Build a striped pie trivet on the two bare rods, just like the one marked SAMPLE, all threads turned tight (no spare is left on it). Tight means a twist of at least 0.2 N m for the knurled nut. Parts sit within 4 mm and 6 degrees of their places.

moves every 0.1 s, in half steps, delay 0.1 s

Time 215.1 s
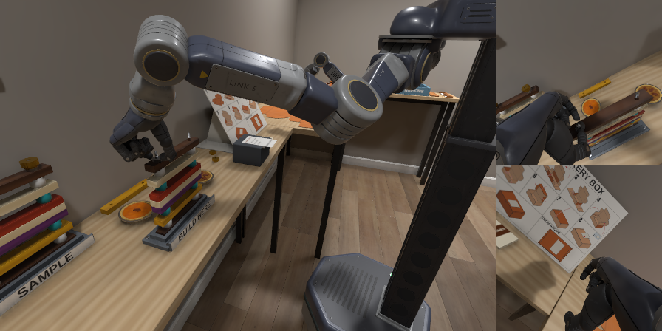C526 R551569568496600503403495525035t516511616i516579612m506544574r490540566l479539560e633569539 L453553367517597519593491464014t518474607i518434608m506456565r490458558l478459553e540524360

R456522426500494498500t500511491i501490496 Lm500500506r500501504l501502505
R458522425t499505498i500498498 L503494495500502500500m500500505r500500502l500501503
R458524423498496500500t500512497i501492497m500500498r500500498l500501498 L502486484500504502500m500500504r500500502
R458522423498496500500t500503499i500498500m500499500r500500499l501500500 L509480468501508504500r500500502l500500502
R456522426500494498500t501501499m500500501r500500501l500500501 L527478453501514504500
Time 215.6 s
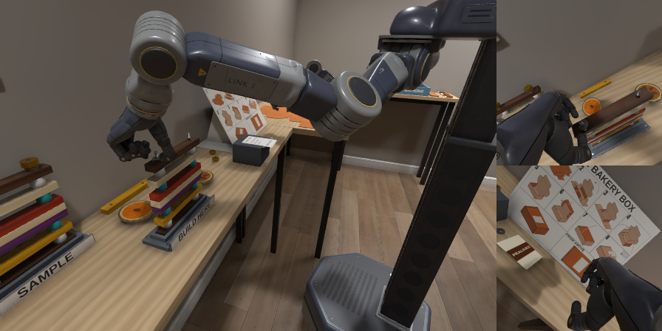C526 R539576547497600502402496521016t516525606i517568606m506544573r490540565l479539559e627571532 L453551363516597519592492461018t517476606i517430608m506456574r490459563l478460557e539521360

R458524425t501499501m500500501r500500501 L545484449501516504500r500500502
R458522423498496500500t501503499i501495499l500500499 L556492455499514504500r500500502e532502471
R458522423498496500500t501512496i502488495m500500497r500500497l501500497 L552498470501512504500l501501501e534508473
R456520426500494500500t499500500i500501500m500501500r499500500l501500500 L538500482500508502500
R456522426t500497501m500500501r500500501l500500501 L521502491
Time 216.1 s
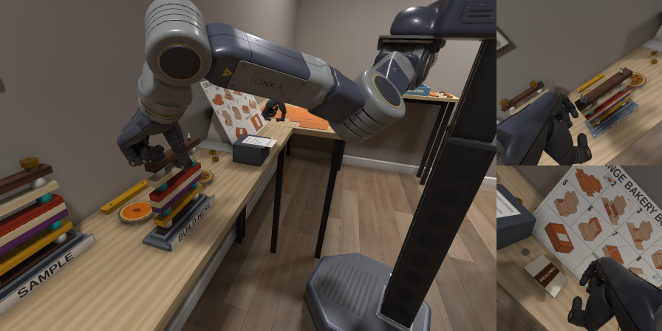C526 R526582526498600501401498516007t517530604i518562605m506544573r490540564l479539558e620570527 L464549353515597517587495450018t517476606i517430608m506456574r490459565l479461560e546522354

R456524426498496500500e466488487 L510502499
R458524423498494498500
R458522425
R461520429500496500500 L504496499
R466516436500496500500
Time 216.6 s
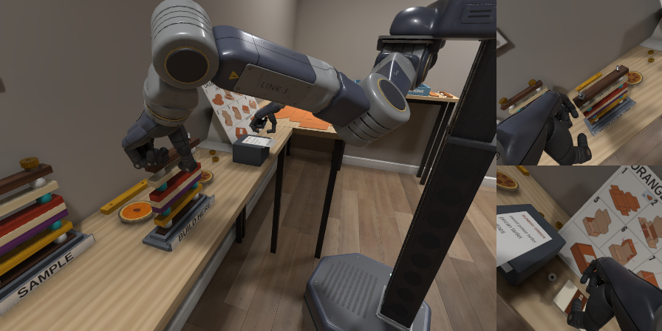C526 R514589506500600501401500512016t517525606i517569607m506543574r490540566l478539559e610567522 L465549352515597517587495450018t517476606i517430608m506456574r490459565l479461560e547522353

R474512451
R483508470498498502500
R494504485
hold
R502498500500500500500
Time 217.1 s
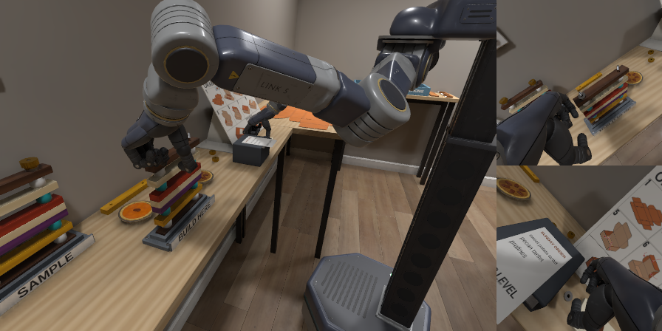C526 R509591498500600500401500510016t517525606i517569607m506543574r490540566l478539559e607565519 L465549352515597517587495450018t517476606i517430608m506456574r490459565l479461560e547522353

hold
hold
R504514501
R505530503
R505540503
R502540502
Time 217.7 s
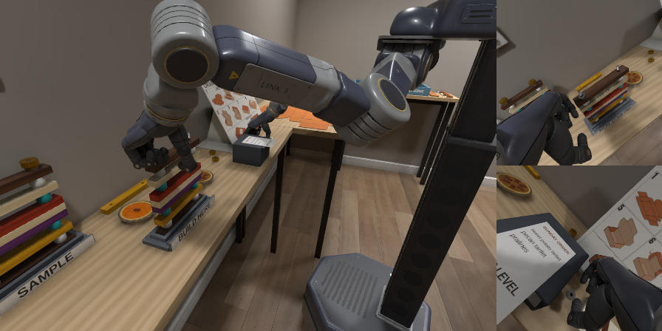C526 R509597498500600500401500510016t517525606i517569607m506543574r490540566l478539559e608567519 L465549352516597517587495450018t517476606i517430608m506456574r490459565l479461560e547522353

R502530500
R504518499
R504508499
hold
R502498502
